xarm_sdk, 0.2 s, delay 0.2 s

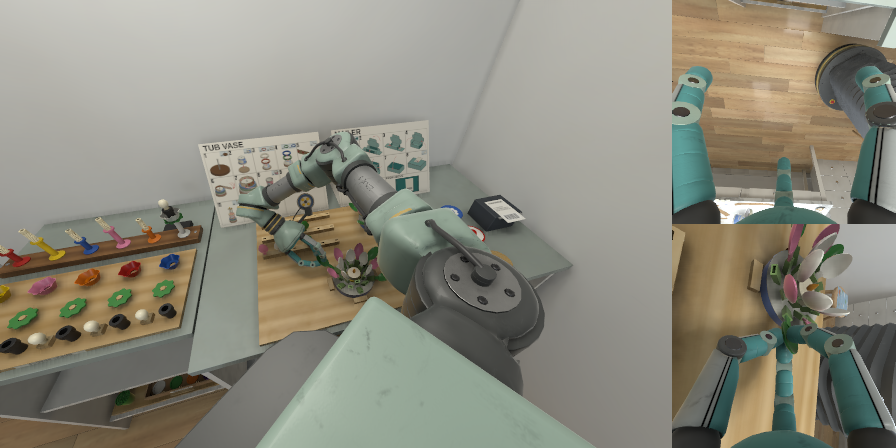R 365 -342 74, -75 -26 -61, -56 75 37, 3, tips 0 -7 146, 11 6 146, -7 4 146. L 554 334 340, 0 0 -100, 0 -100 0, 142, tips 0 82 147, 71 -41 147, -71 -41 147. Base. Head -51 45. Camera 79 -63 613, 45 -55 -70, -77 -63 0
right.set_servo_cartesian([364.6, -341.6, 74.5, 148.9, -44.7, -120.3])
right.set_gripper_position(15)
right.move_thumb(0.0, -7.5, 145.8)
right.move_index(10.6, 5.8, 146.1)
right.move_middle(-7.0, 4.4, 145.7)
left.set_servo_cartesian([553.9, 334.1, 339.9, 179.9, 0.1, 0.1])
left.set_gripper_position(850)
left.move_thumb(0.0, 82.0, 146.6)
left.move_index(71.1, -41.0, 146.5)
left.move_middle(-71.1, -41.0, 146.5)
base.move(0.0, 0.0, 0.0)
head.move(-50.8, 44.5)

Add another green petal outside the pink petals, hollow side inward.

right.set_servo_cartesian([355.1, -345.7, 67.9, 148.9, -44.7, -120.3])
right.set_gripper_position(0)
right.move_thumb(2.0, 0.5, 140.8)
right.move_index(-8.2, -5.3, 133.2)
right.move_middle(6.0, 4.3, 139.6)
left.set_servo_cartesian([553.7, 333.8, 340.0, 179.9, 0.0, 0.1])
